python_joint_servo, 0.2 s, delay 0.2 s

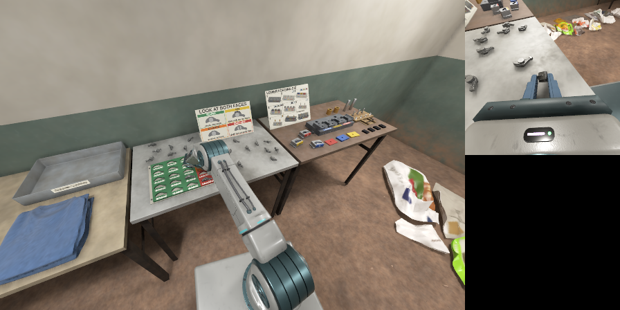R joints -14 72 9 66 -61 89 -35, 640 4 35, -10 -88 -46, -99 11 0, 20. Torso joints 539. Base. Camera 4 131 756, 71 -18 -68, -24 -97 0
arm.servo_j([-0.241, 1.260, 0.149, 1.156, -1.066, 1.548, -0.606])
arm.gripper.move(0.020)
torso.move(0.539)
base.move(0.000, 0.000, 0.000)

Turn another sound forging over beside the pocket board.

arm.servo_j([-0.146, 1.185, 0.273, 1.237, -1.012, 1.377, -0.601])
arm.gripper.move(0.018)
